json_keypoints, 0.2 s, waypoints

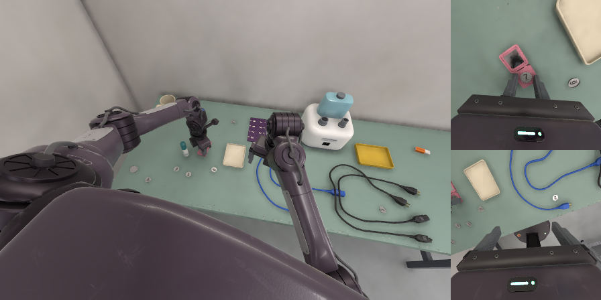R 442 44 234, 0 0 -100, 0 -100 0, 110. L 507 360 19, 0 0 -100, -48 -88 0, 32. Base. Camera 118 35 798, 48 25 -84, 46 -89 0
{"right": {"points": [442.0, 44.2, 354.4, 441.8, 108.9, 234.3, 441.8, -21.1, 234.6]}, "left": {"points": [506.6, 360.2, 139.4, 494.4, 337.3, 19.4, 519.2, 383.2, 19.4]}, "base": [0.0, 0.0, 0.000]}

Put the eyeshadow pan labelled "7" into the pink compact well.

{"right": {"points": [441.9, 44.1, 354.5, 441.6, 108.8, 234.4, 441.6, -21.2, 234.7]}, "left": {"points": [506.7, 359.9, 139.5, 492.6, 333.6, 19.4, 521.3, 386.5, 19.6]}, "base": [0.0, -0.1, 0.000]}
